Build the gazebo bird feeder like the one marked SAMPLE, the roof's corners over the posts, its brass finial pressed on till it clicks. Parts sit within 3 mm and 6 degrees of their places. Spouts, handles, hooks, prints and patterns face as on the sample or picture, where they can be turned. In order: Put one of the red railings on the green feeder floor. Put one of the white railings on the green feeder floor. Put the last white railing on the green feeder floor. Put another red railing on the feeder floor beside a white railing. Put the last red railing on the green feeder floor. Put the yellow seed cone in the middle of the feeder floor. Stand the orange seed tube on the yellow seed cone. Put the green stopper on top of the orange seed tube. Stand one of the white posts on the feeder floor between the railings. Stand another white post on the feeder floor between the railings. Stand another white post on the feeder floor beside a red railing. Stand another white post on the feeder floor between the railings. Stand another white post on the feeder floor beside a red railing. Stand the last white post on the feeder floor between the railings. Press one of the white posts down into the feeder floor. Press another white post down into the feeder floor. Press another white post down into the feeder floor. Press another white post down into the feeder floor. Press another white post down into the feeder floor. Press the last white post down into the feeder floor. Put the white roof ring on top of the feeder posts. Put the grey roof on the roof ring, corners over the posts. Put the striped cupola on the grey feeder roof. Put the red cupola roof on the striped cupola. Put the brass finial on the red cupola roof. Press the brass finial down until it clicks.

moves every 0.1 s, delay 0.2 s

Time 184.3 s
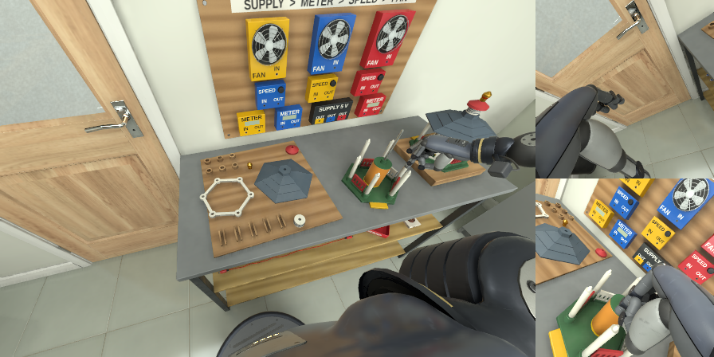C550 R607605352473595519439469573000t521544580i518547624m506544575r490540566l478539559e629563249 L383570282500600500539500408096t515512623i521394624m504394625r487393622l472396602e366549188

R501510499i500502501
R499514499i500502501
R500518499
R500520500i499502501
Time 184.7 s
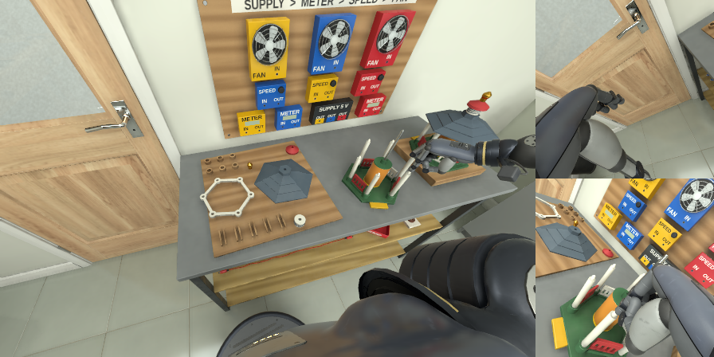C550 R610609352472594517434468568000t521544580i518546624m506544575r490540566l478539559e629565253 L383571282500600500540500408096t515512623i521394624m504394625r487393622l472396602e366549188

R501520500
R501515500
hold
R502507500
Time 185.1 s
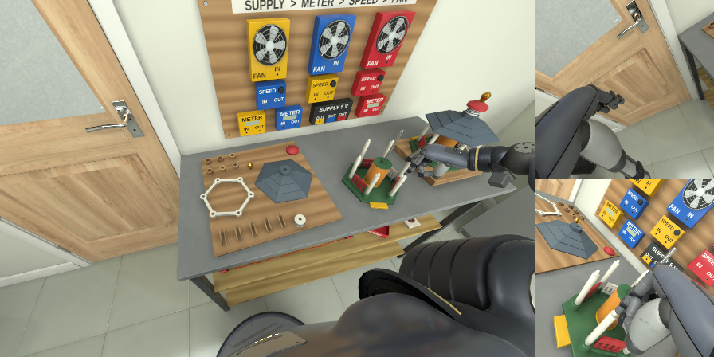C550 R610613353471594518435467568000t521544580i517547624m506544575r490540566l478539559e630566254 L384571282500600500539500408096t515512623i521394624m504394625r487393622l472396602e366549189

R502501500498500499500
R502500501
hold
R500501499i499502501
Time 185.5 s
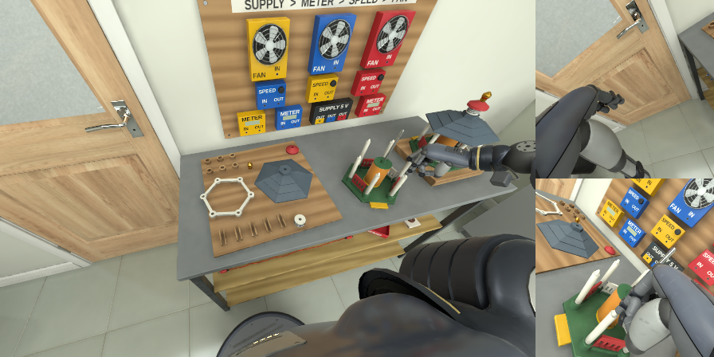C550 R610612352472595517434468569000t521544580i517547624m506544575r490540566l478539559e629565253 L383571282500600500540500408096t515512623i521394624m504394625r487393622l472396602e366549188

hold
R500500500
R502493503
R505486507500499500500
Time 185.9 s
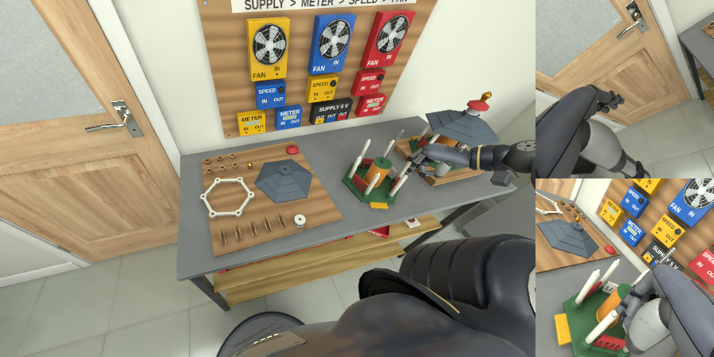C550 R610612352472595517434469569000t521544580i517548625m506544575r490540566l478539559e629565253 L383570282500600500539500408096t515512623i521394624m504394625r487393622l472396602e366549188

R513483518500495500500
R520484529500492500500i500499500
R524489535499491500500
R523496534499491499500
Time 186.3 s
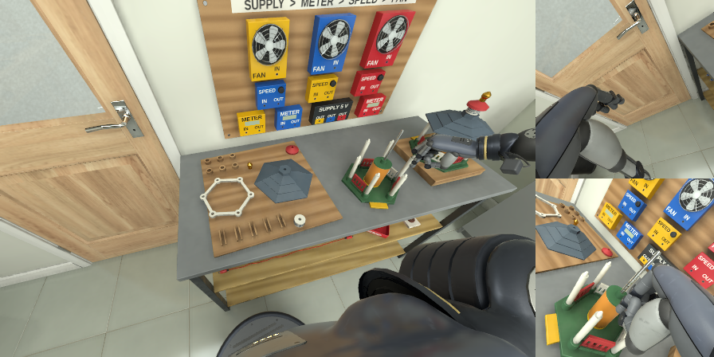C550 R614607357471595515431469566000t521544580i517549625m506544575r490540566l478539559e630564258 L383570282500600500540500408096t515512623i521394624m504394625r487393622l472396602e366549188

R516502524500494499500
R509507512500497499500
R503510502500499500500
R500511499
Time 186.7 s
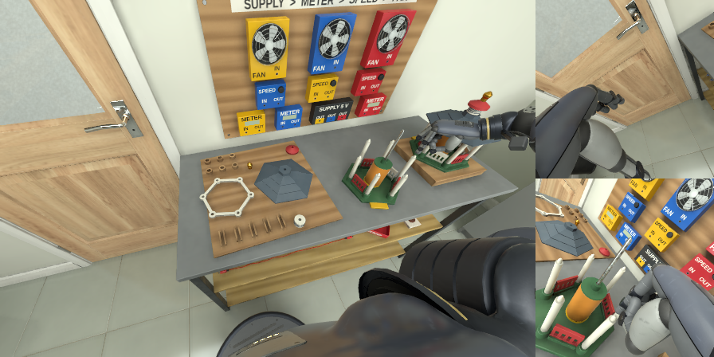C550 R622606369470595511424469558000t521544580i517547624m506544575r490540566l478539559e627559279 L383571282500600500540500408096t515512623i521394624m504394625r487393622l472396602e366549187

R500514499
R500518500
R501520500
R501520500
